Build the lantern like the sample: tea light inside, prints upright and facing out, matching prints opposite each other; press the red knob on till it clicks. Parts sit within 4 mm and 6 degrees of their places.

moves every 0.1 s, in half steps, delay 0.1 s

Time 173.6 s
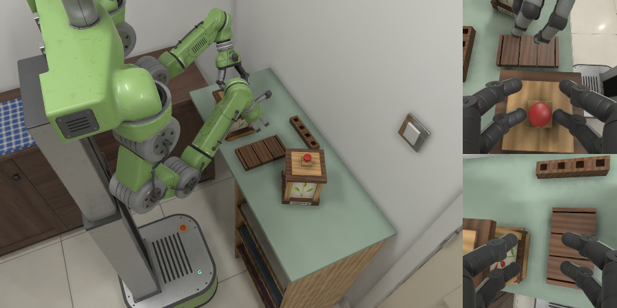C553 R526753478528587540550523416046t518469647i518531646m482531646r482469646e464726395 L507745507524581447409500459039t518528647i518473646m482476644r482524644e435712491

Lr500503502
Lm500499501
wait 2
L499486498t500505500i500494500m500494500r500505500
L500472500t500507500i500492500m500493500r500507500
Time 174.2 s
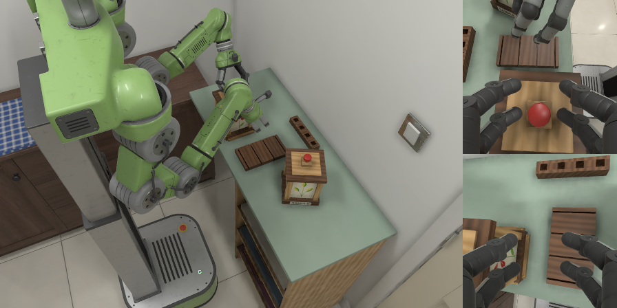C553 R526753478528587540550523416046t518469647i518531646m482531646r482469646e464726395 L507745507524581447409500459040t518528647i518472646m482472647r482528647e435712491

L510460503499500498500
L523460507497500500500
L551468517493500498500m500498500
L575482526491500495500t500501500
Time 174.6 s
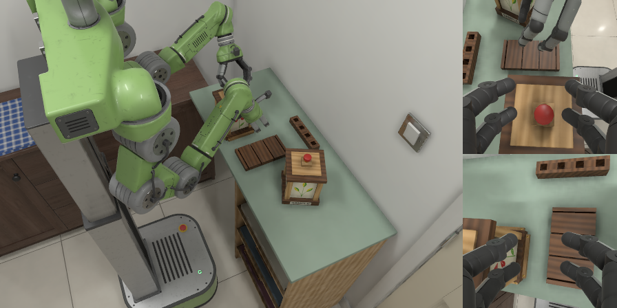C553 R526753478529587540550523416046t518469647i518531646m482531646r482469646e464726395 L509738508524581446409500459054t518535647i518465646m482466647r482534647e437707493

L584492531491500495500
L578498529491500495500
L559498521
L537498512
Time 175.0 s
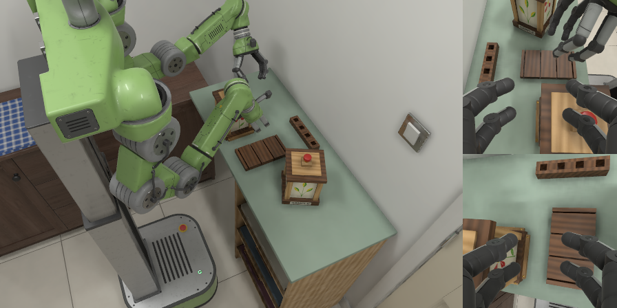C553 R526753478529587540550523416046t518469647i518531646m482531646r482469646e464726395 L525736514525576440408499460055t518535647i518464646m482465647r482535647e451703503

L515498503500498497500
L502498499
hold
hold
